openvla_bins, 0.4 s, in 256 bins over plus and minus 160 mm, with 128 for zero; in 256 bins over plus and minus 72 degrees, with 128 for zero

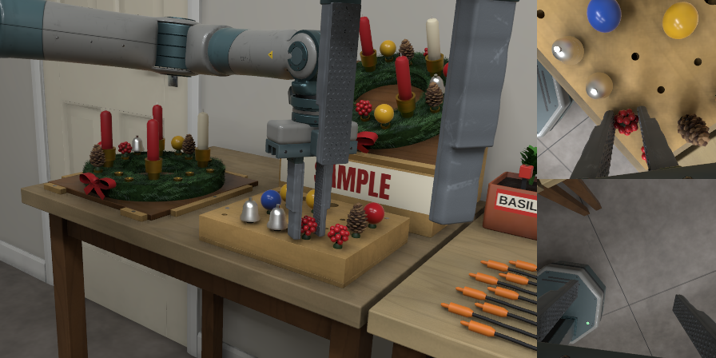R 77 -6 372, -4 96 27, 38 26 -89, 128. L 59 76 853, -4 96 26, 91 -7 40, 31. Base. Camera 358, 4 -96 -26

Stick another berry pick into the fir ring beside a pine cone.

128 128 128 128 128 128 255 128 119 126 128 128 128 3 128 128 128
